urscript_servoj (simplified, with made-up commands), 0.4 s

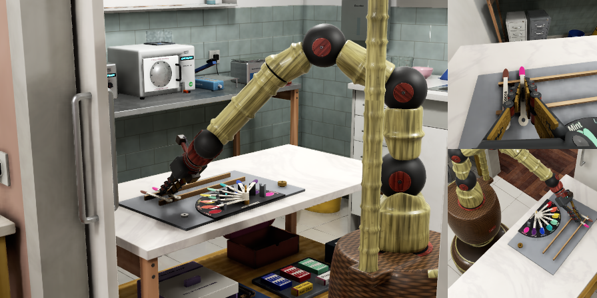R joints -36 0 51 86 88 -26 118, 663 305 40, 77 0 -64, 0 -100 -1, 10. Torso joints 32. Camera -992 1401 648, 76 -61 -24, -63 -78 -1
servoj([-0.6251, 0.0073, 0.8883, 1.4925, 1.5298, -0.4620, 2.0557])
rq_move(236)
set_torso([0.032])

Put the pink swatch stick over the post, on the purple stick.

servoj([-0.6448, -0.0171, 0.8071, 1.5530, 1.6505, -0.5269, 1.9832])
rq_move(243)
